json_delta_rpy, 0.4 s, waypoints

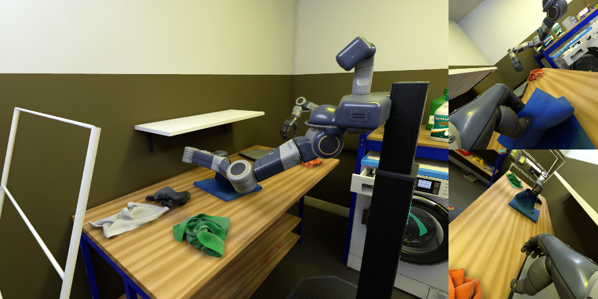R 499 -409 992, 0 0 -100, 24 97 0, 60, tips 15 9 125, 21 84 125, 4 85 125, -13 84 122, -28 87 109. L 552 165 933, -6 -53 -84, 8 84 -54, 0, tips 16 -33 123, 21 -49 125, 4 -48 126, -13 -48 122, -28 -49 109. Base. Camera -182 1013 1354, 64 -72 -28, -75 -66 -3

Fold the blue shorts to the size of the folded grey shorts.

{"right": {"position": {"x": -0.1, "y": -0.2, "z": -0.1}, "thumb": {"thumb_x": 0.1, "thumb_y": 0.0, "thumb_z": 0.0}, "index": {"index_x": 0.0, "index_y": 0.2, "index_z": 0.0}, "middle": {"middle_x": 0.0, "middle_y": 0.2, "middle_z": 0.0}, "ring": {"ring_x": 0.0, "ring_y": 0.2, "ring_z": 0.0}, "little": {"little_x": 0.1, "little_y": -0.3, "little_z": 0.0}}, "left": {"position": {"x": 3.9, "y": 28.1, "z": -35.0}, "rotation": {"roll": -4.4, "pitch": 0.3, "yaw": 0.0}, "thumb": {"thumb_x": 5.2, "thumb_y": -41.0, "thumb_z": -22.9}, "index": {"index_x": -3.3, "index_y": 25.4, "index_z": -14.4}, "middle": {"middle_x": 1.6, "middle_y": 13.1, "middle_z": -8.1}, "ring": {"ring_x": 0.2, "ring_y": -0.1, "ring_z": 0.1}, "little": {"little_x": 0.1, "little_y": 0.1, "little_z": 0.0}}, "base": {"forward": -0.1, "left": 0.0, "turn_left": 0.0}}
